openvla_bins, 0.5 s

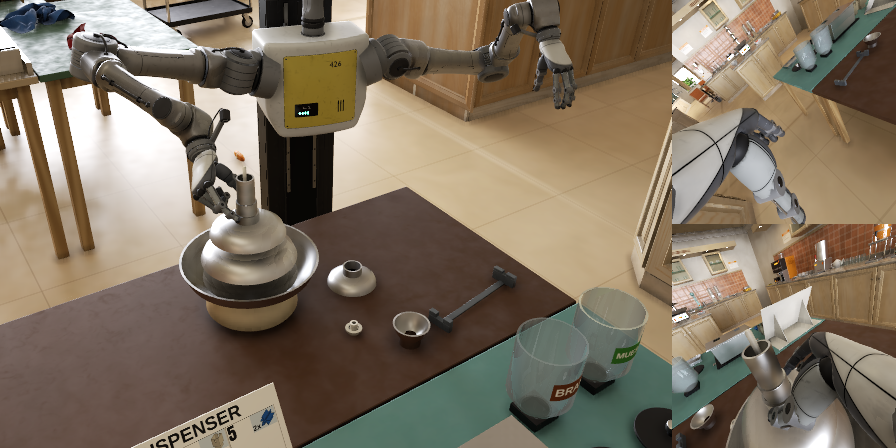R -198 -32 1437, 72 68 14, -34 51 -79, 35, tips 13 14 134, 17 83 135, 7 48 68, -11 46 60. L 587 -357 1904, -2 84 55, -35 -52 78, 104, tips 9 10 133, 25 -112 135, 7 -113 135, -11 -113 131. Base. Camera 1022, 2 -84 -55

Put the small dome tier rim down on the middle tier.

95 63 123 126 133 132 141 127 119 128 128 141 128 128 127 136 128 127 136 127 128 128 128 128 128 255 128 128 128 128 128 128 128 128 128 128 128 128 128 128 128
